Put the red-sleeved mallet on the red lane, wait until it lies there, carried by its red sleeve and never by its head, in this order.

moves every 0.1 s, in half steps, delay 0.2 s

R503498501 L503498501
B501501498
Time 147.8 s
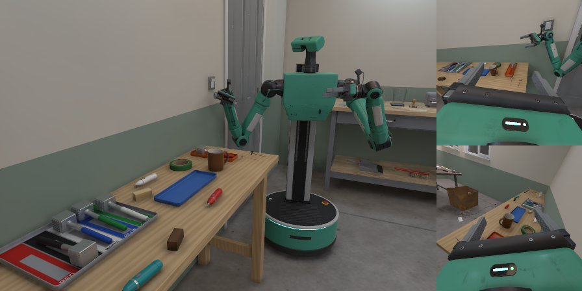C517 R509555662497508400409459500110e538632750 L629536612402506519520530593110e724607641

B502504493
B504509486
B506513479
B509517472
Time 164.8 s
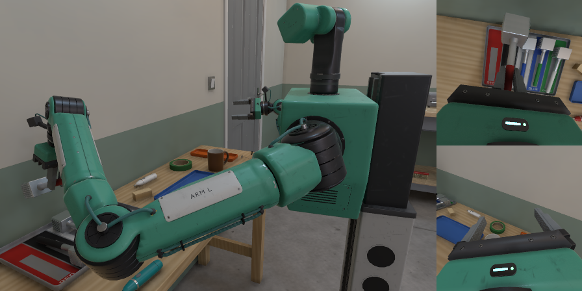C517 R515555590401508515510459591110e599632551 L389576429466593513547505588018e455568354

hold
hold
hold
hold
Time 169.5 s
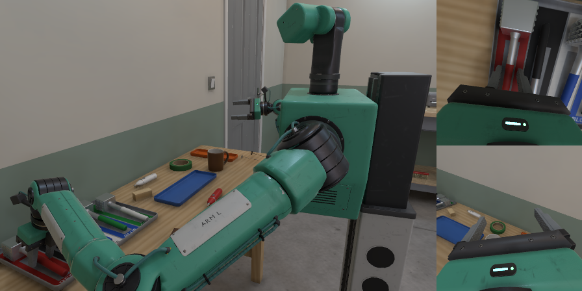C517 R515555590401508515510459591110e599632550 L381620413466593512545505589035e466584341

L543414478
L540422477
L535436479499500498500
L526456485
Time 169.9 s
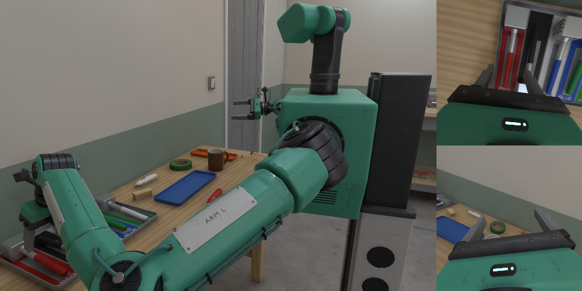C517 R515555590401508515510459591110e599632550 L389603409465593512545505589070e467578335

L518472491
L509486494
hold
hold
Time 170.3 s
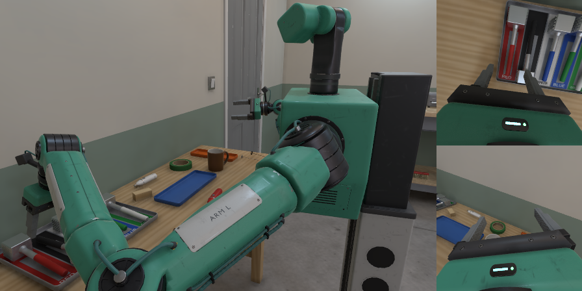C517 R515555590401508515510459591110e599632550 L394593406466593512545505589070e468574331

hold
hold
hold
hold
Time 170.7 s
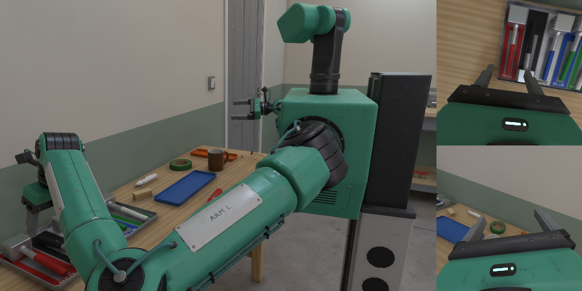C517 R515555590401508515510459591110e599632550 L394592405466593512545505589070e468574331

hold
hold
hold
hold
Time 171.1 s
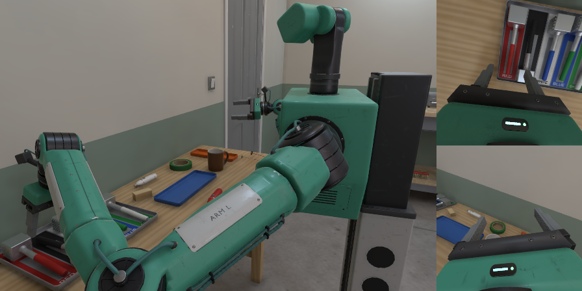C517 R515555590401508515510459591110e599632550 L394592405466593512545505589070e468574331

hold
hold
hold
hold
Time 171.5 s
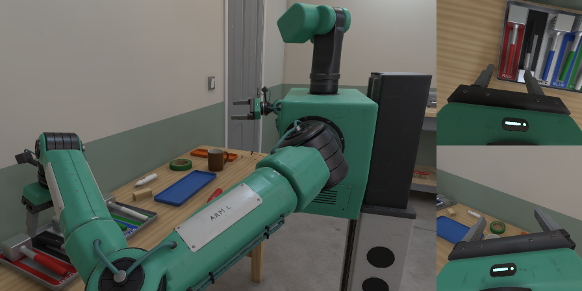C517 R515555590401508515510459591110e599632550 L394592406466593512545505589070e468574331

hold
hold
hold
hold
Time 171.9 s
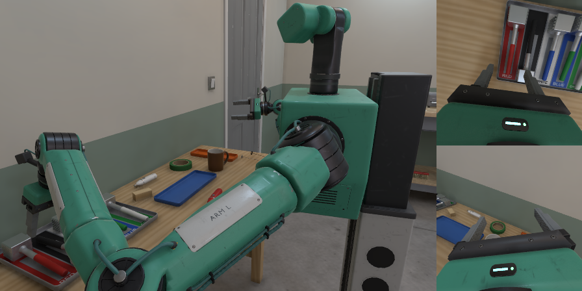C517 R515555590401508515510459591110e599632550 L394592406466593512545505589070e468574331

hold
hold
hold
hold
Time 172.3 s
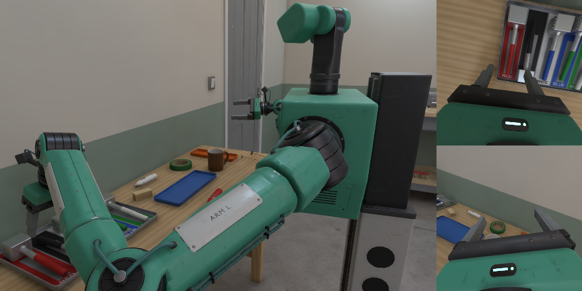C517 R515555590401508515510459591110e599632550 L394592406466593512545505589070e468574331

hold
hold
hold
hold
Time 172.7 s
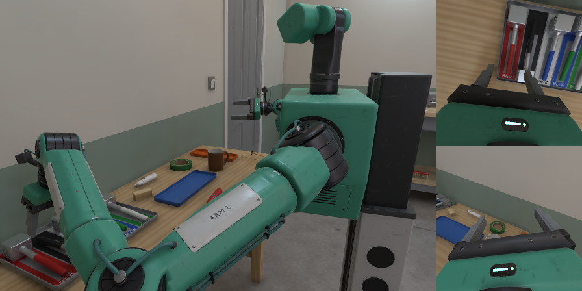C517 R515555590401508515510459591110e599632550 L394592406466593512545505589070e468574331

done
